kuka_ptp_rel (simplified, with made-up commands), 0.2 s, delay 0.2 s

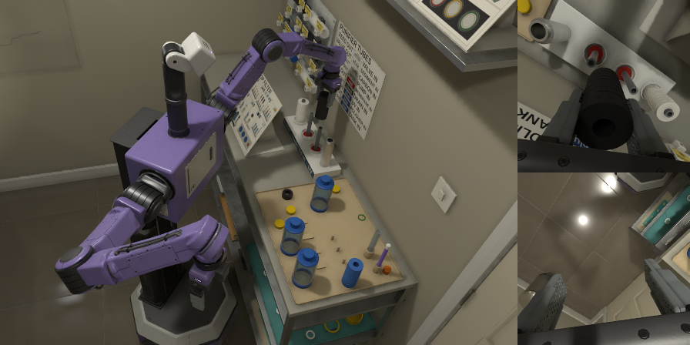R joints 169 78 43 108 -1 -156 95, 380 -409 400, 0 0 -100, 0 100 0, 94. L joints 158 21 -50 86 26 -76 30, 366 627 288, 0 -1 -100, -90 44 0, 51. Torso joints 825. Base. Camera 649 -880 1366, -24 66 -72, 91 40 7

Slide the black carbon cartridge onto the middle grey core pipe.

R: PTP_REL {A1 -0.07, A2 0.02, A3 0.02, A4 -0.07, A5 -0.06, A6 0.01, A7 -0.09}
L: PTP_REL {A1 -0.69, A2 2.66, A3 -0.64, A4 -2.11, A5 -0.47, A6 0.43, A7 -1.47}
L: GRIP(41.2)
